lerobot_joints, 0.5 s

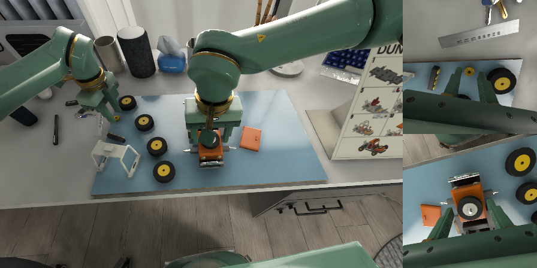R joints 118 26 -105 118 -112 91 -111, 439 -72 93, 0 0 -100, 10 100 0, 66. L joints 88 33 -73 81 -144 115 76, 611 203 39, 0 0 -100, 94 -35 0, 31. Torso joints 178. Base. Head -9 56. Camera 213 -12 457, 55 -9 -83, -16 -99 0
{"right_j1.pos": 118.3, "right_j2.pos": 25.8, "right_j3.pos": -105.2, "right_j4.pos": 118.0, "right_j5.pos": -112.3, "right_j6.pos": 91.1, "right_j7.pos": -111.3, "right_grip.pos": 60, "left_j1.pos": 88.2, "left_j2.pos": 33.0, "left_j3.pos": -73.2, "left_j4.pos": 81.0, "left_j5.pos": -144.1, "left_j6.pos": 114.8, "left_j7.pos": 76.4, "left_grip.pos": 29, "t1.pos": 178.1, "forward.pos": 0.0, "left.pos": 0.0, "turn_left.pos": 0.0, "pan.pos": -9.3, "tilt.pos": 56.0}

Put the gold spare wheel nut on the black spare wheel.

{"right_j1.pos": 126.5, "right_j2.pos": 43.8, "right_j3.pos": -106.1, "right_j4.pos": 123.2, "right_j5.pos": -108.6, "right_j6.pos": 96.8, "right_j7.pos": -117.7, "right_grip.pos": 63, "left_j1.pos": 86.4, "left_j2.pos": 32.7, "left_j3.pos": -73.0, "left_j4.pos": 80.3, "left_j5.pos": -144.5, "left_j6.pos": 113.0, "left_j7.pos": 77.3, "left_grip.pos": 10, "t1.pos": 178.1, "forward.pos": 0.0, "left.pos": 0.1, "turn_left.pos": 0.0, "pan.pos": -9.3, "tilt.pos": 56.0}
